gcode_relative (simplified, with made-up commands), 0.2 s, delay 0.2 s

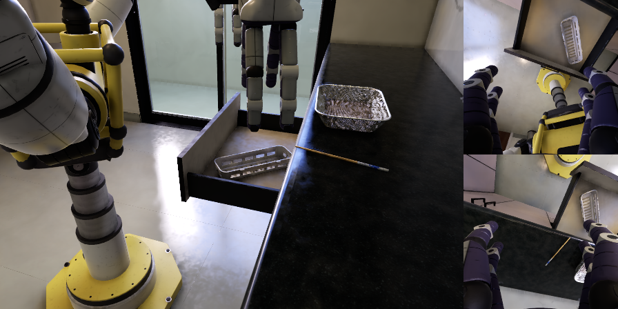R 445 -507 407, 0 0 -100, 35 94 0, 202, tips 29 -117 235, 29 116 235, -29 116 235, -29 -116 235. L 570 35 436, 0 0 -100, -35 -94 0, 202, tips 29 117 235, 29 -117 235, -29 -117 235, -29 117 235. Camera 151 -1077 643, 31 80 -51, 93 -36 0

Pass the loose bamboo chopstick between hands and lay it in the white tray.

T1 G91 G1 X7.4 Y3.1 Z-4.0 A0.0 B0.0 C-1.5 S183.8
T1 M100 (thumb) 0.0 11.0 0.0
T1 M100 (index) 0.0 -11.0 0.0
T1 M100 (middle) 0.0 -11.0 0.0
T1 M100 (ring) 0.0 11.0 0.0
T2 G91 G1 X0.0 Y0.0 Z0.0 A0.0 B0.0 C0.0 S184.4
T2 M100 (thumb) 0.0 -11.0 0.0
T2 M100 (index) 0.0 11.0 0.0
T2 M100 (middle) 0.0 11.0 0.0
T2 M100 (ring) 0.0 -11.0 0.0
